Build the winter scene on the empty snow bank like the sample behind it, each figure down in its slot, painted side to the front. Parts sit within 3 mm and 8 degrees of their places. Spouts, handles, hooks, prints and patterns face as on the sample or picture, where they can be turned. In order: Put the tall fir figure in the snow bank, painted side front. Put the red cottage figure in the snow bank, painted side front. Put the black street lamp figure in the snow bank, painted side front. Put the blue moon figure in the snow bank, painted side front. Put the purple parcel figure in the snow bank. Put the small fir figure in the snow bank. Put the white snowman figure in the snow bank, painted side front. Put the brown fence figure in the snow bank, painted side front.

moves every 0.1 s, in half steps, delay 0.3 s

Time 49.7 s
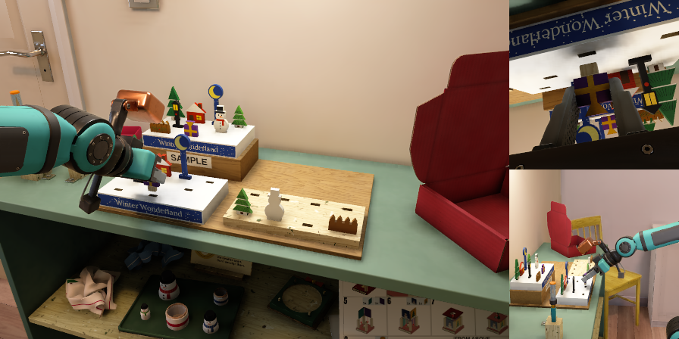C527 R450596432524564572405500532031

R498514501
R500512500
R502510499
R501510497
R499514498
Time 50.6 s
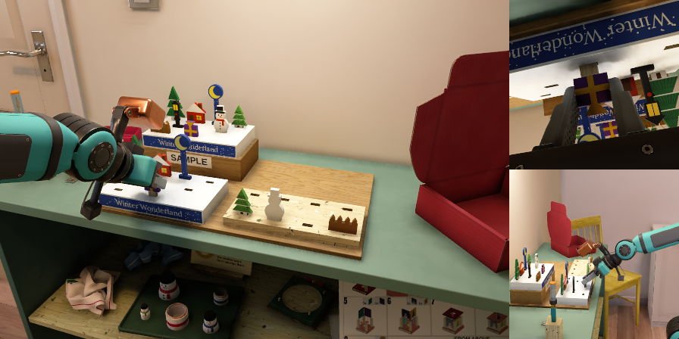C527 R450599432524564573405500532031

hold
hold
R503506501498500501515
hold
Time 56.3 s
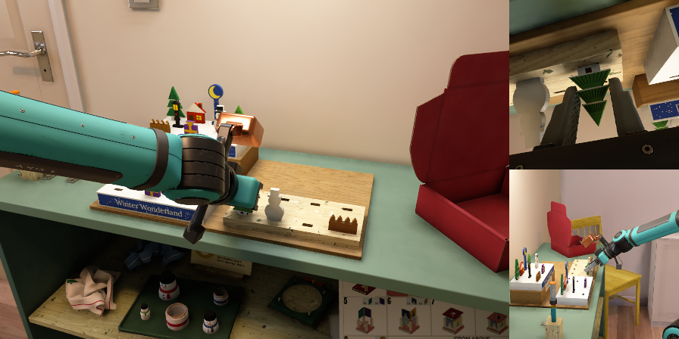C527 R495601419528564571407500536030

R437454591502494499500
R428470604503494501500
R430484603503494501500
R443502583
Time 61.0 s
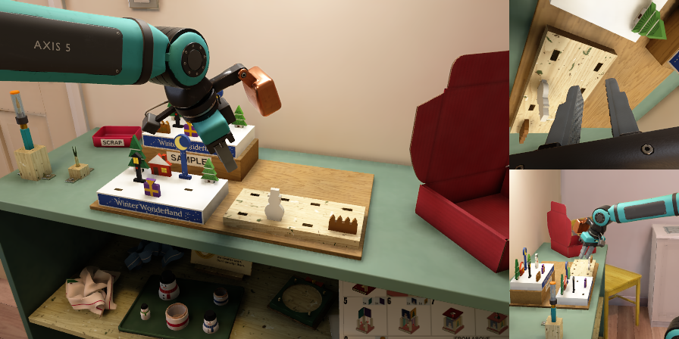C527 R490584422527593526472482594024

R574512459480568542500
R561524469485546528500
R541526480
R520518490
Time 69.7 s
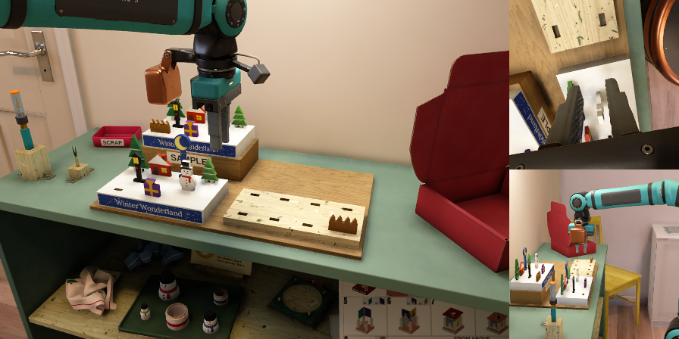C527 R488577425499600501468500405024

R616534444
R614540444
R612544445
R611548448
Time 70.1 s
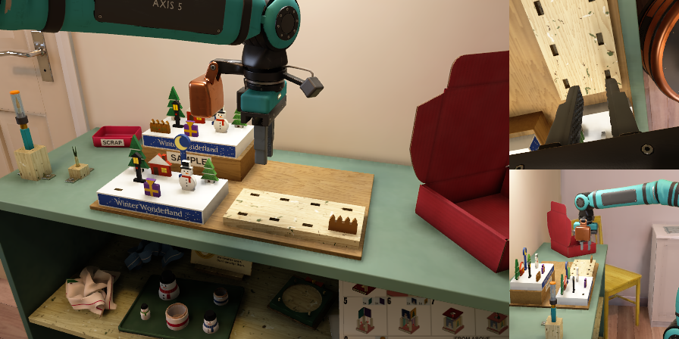C527 R509581415499600501468500405024

R607550449
R595552455
R573548465
R545536476
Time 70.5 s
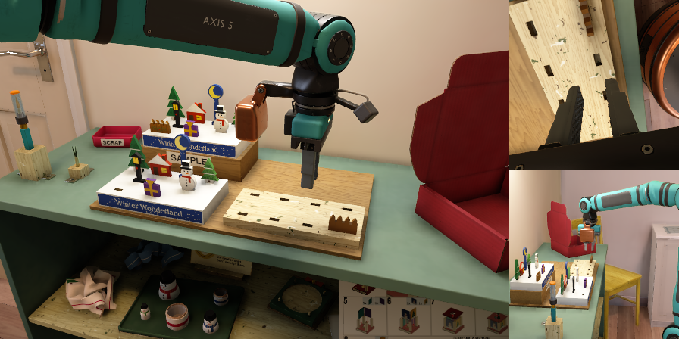C527 R525588408499600501468500405024

hold
R506506494
R499500498499500498500
hold
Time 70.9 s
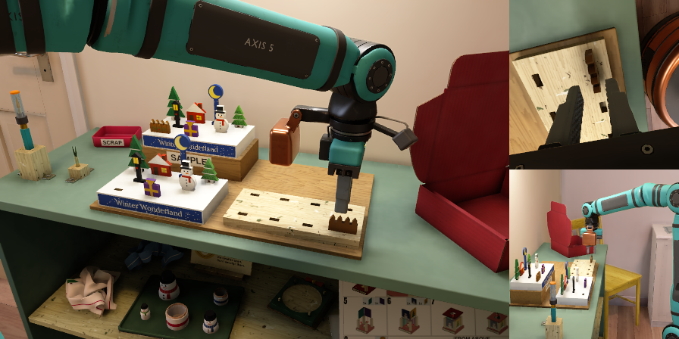C527 R537596402499600500468500405024

hold
R497506499
R498516501
R498528501
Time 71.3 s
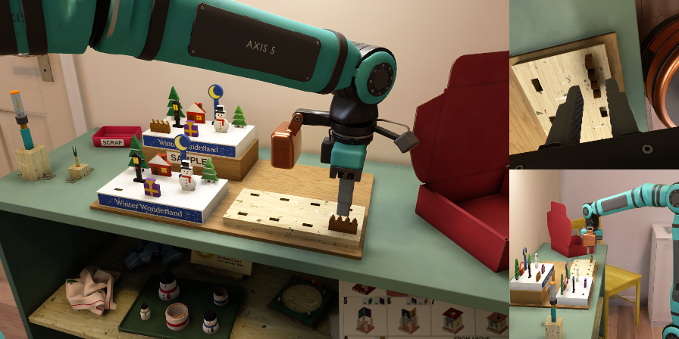C527 R538597402500600500468500405024

R500534500
R499532498
R499526496
R497516497
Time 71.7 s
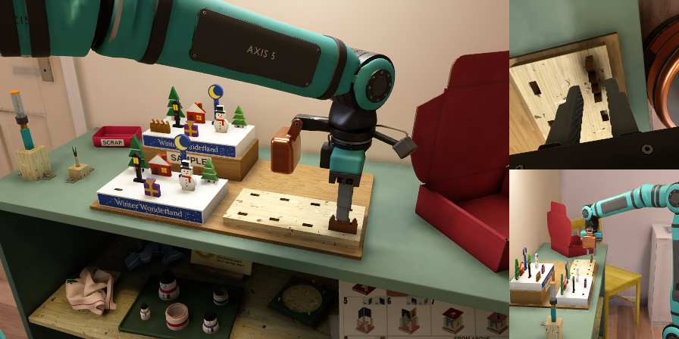C527 R538600402500600500468500405024

R497508499
hold
hold
R499498498500500500476
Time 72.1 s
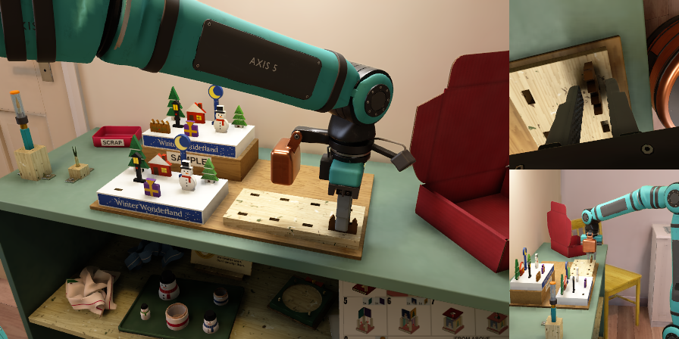C527 R537605402500600500468500405024

hold
hold
hold
hold
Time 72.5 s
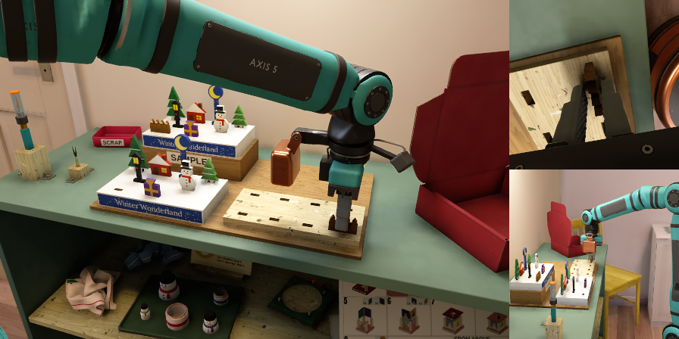C527 R538605402500600500468500405007

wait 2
R497478497
R493458498500502500500
R476434504500518500500
R454424514500538500500
R422428524500564500500
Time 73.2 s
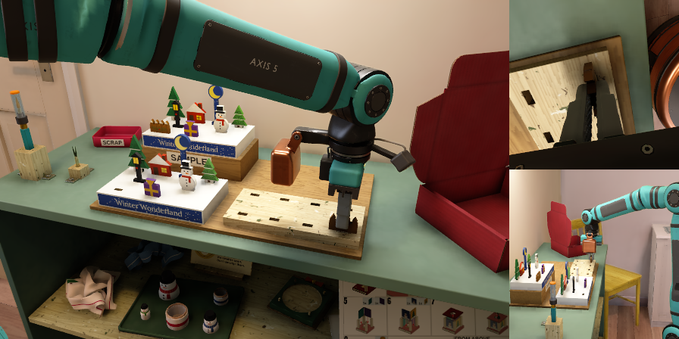C527 R538604402500600500468500405007

R395438531500584500500
R378452536500598500500
R371462538502606499500
R369470539501608499500
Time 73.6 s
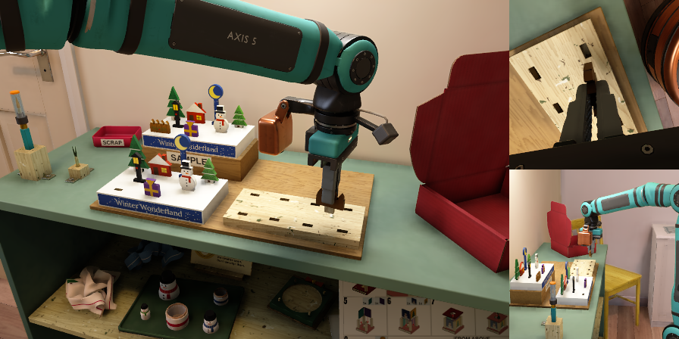C527 R529592405500600499446499416007

R369476539503610500500
R367482539502610501500
R367486538502610501500
R368490538502608502500
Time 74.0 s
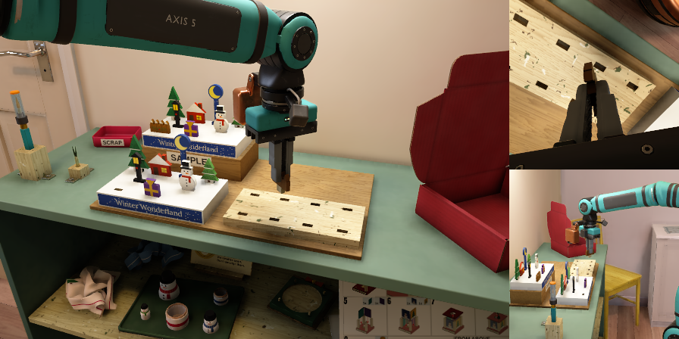C527 R508586412501600499407500463007

R369492539502608500500
R371494538502606500500
R372498539500606500500
R372500538501606502500
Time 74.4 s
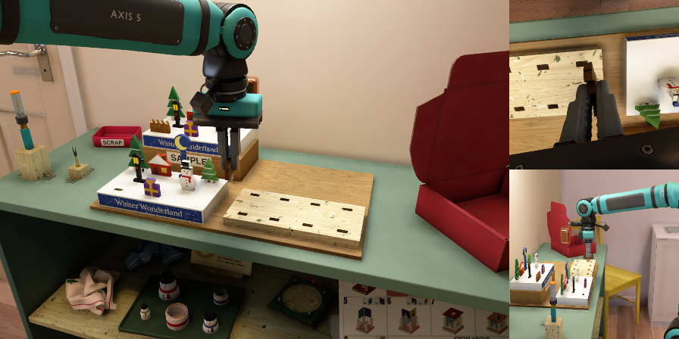C527 R483584419501600499406501534007

R372506537501606502500
R374510537501606501500
R373512536502604501500
R374520540502604501500
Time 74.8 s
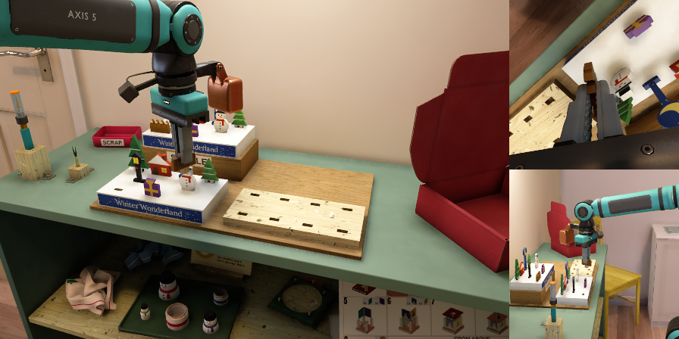C527 R461584426501600499443501582007

R376530538502604501500
R392538533500590502500
R420544523500566502500
R453542513500538502500
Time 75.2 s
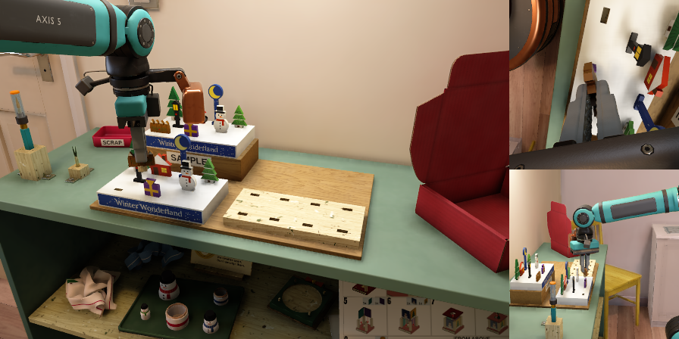C527 R440587433501600500501500600007

R479536505500518502500
R494524502
hold
hold
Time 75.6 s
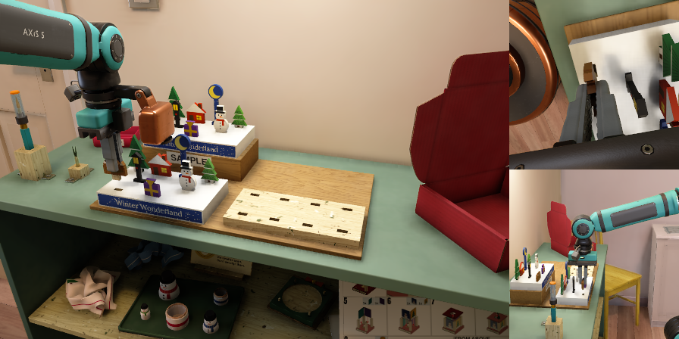C527 R430594436501600499531500595007

R499498498
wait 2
R501498497
R504498494
R504500494
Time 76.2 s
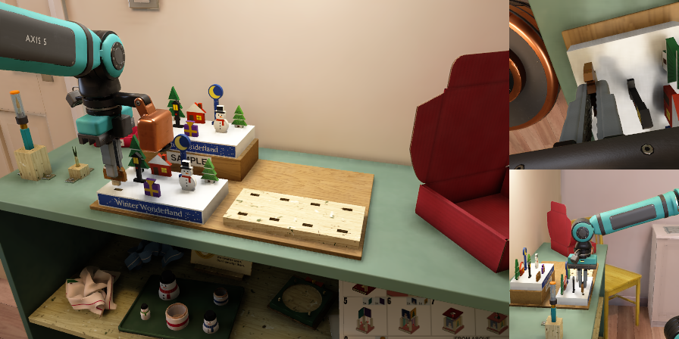C527 R429596436500600500532500595007

R503506495
R501510497
R499512498
R499510498
R499510498
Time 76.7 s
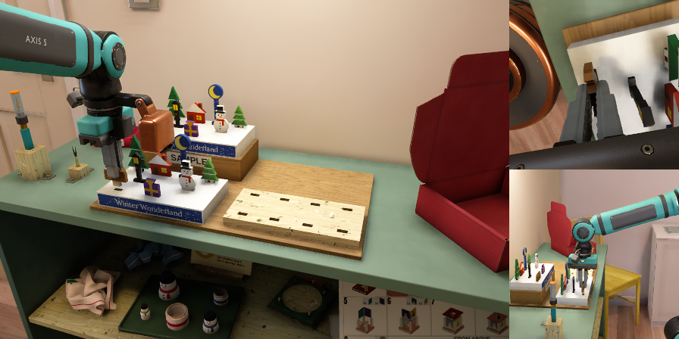C527 R430597436500600500532500595007

R499510498
R499514498
R499516498
R499518498
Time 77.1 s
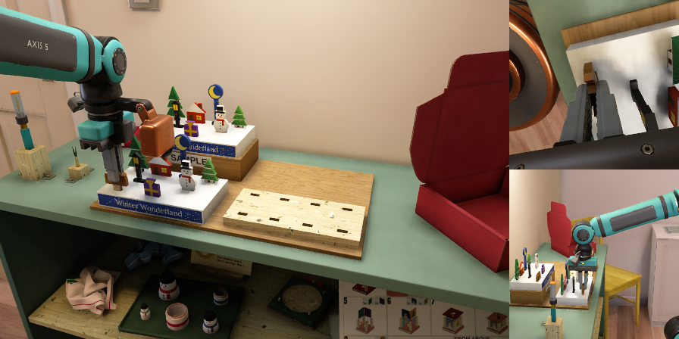C527 R430599436500600500532500595007

R499514498
hold
hold
R499506498500500500517
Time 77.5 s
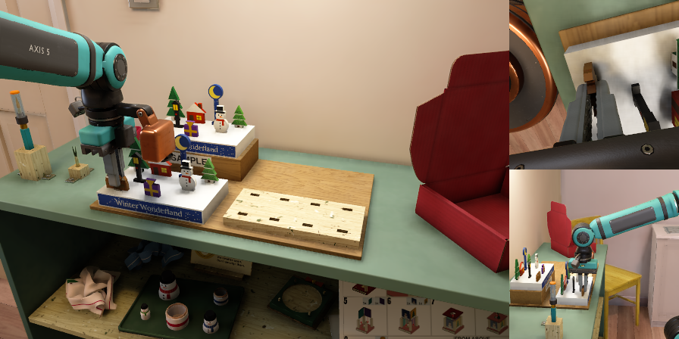C527 R430601436500600500532500595007

hold
hold
hold
R501490497
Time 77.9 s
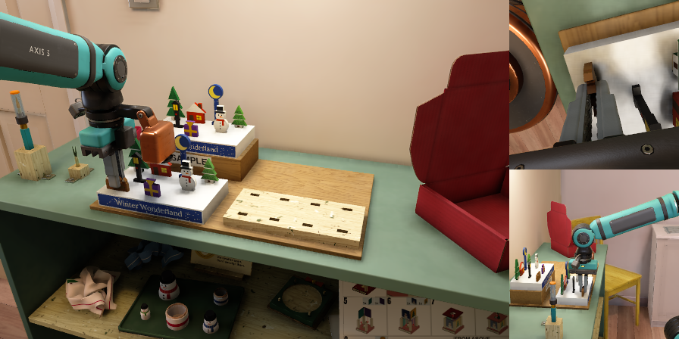C527 R430602436500600500532500595012

R501470497501496497500
R503448495504488492500
R504432488511468477500
R507428477518446463500
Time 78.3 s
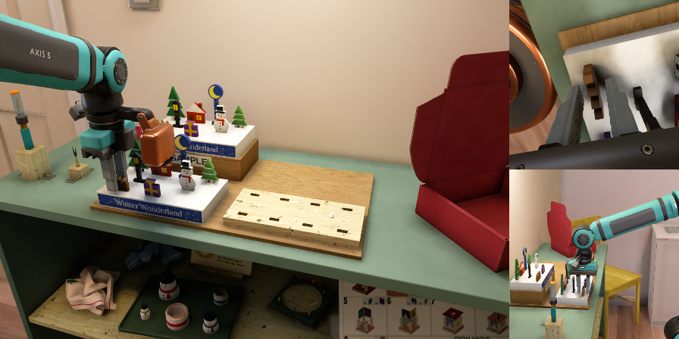C527 R430602436500600500532500595024

R508432469525428452500
R508440464526420449500
R508448460527418447500
R505452458529418446500
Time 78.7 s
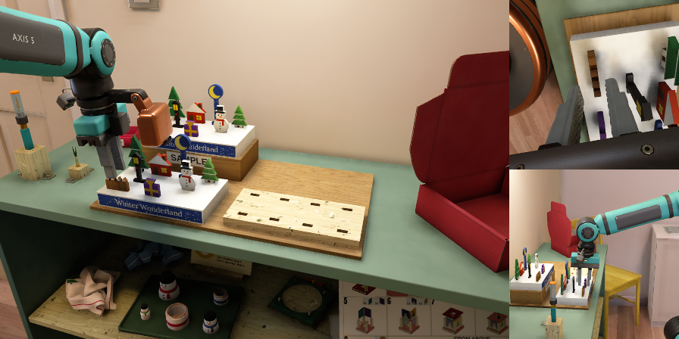C527 R431592434513599508511491599024

R504454454529418445500
R500456453528418447500
R499458452527418446500
R497460450527420447500
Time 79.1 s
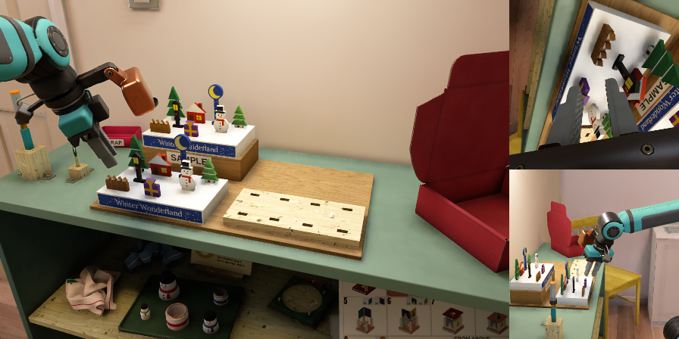C527 R432584428531590530466481592024

R495462448525426452500
R494466447524436459500
R495472442517456471500
R496480444511474481500
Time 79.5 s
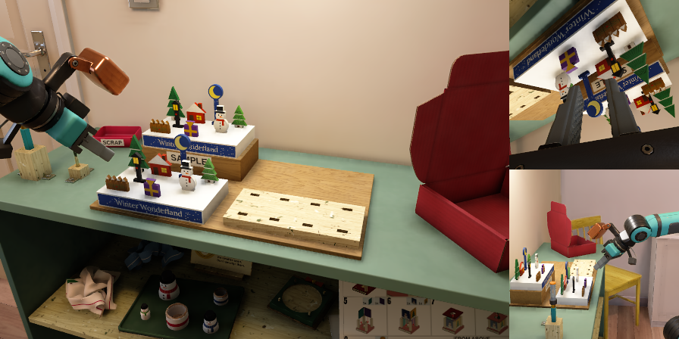C527 R432576419534570563418489556024

R497488460
hold
hold
hold
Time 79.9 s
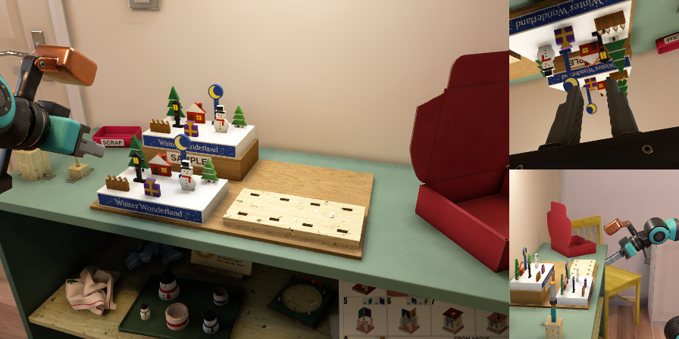C527 R431572410527558577406499534024

hold
hold
R503500501
R505500502
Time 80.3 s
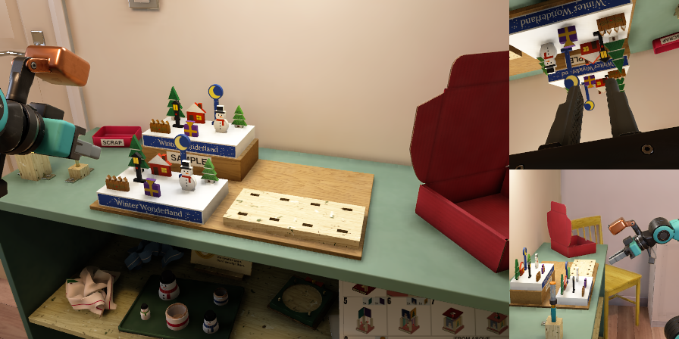C527 R431571408527557578405500532024

hold
hold
R501500502
hold
hold
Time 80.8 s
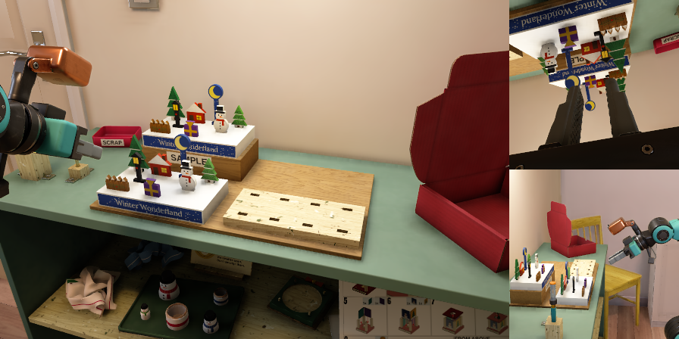C527 R431571408527557578405500532024

hold
hold
hold
hold
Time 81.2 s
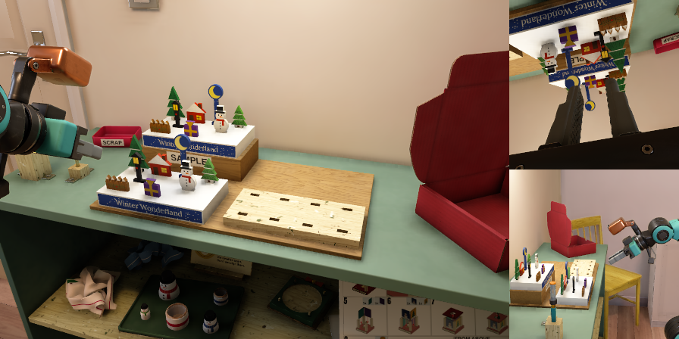C527 R431571408527557578405500532024

hold
hold
hold
hold
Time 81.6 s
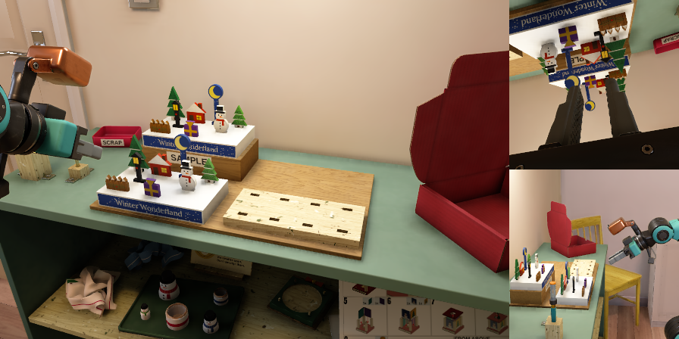C527 R431571408527557578405500532024

hold
hold
hold
hold
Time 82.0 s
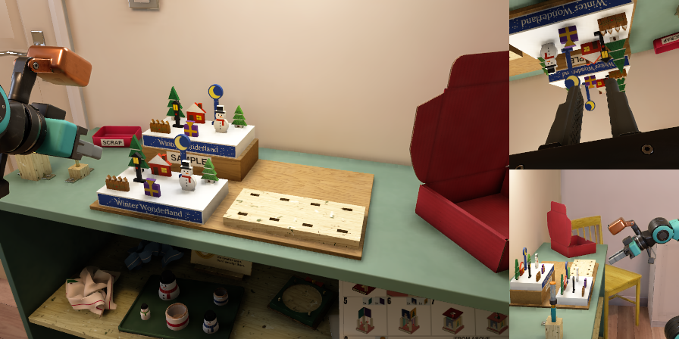C527 R431571408527557578405500532024

done
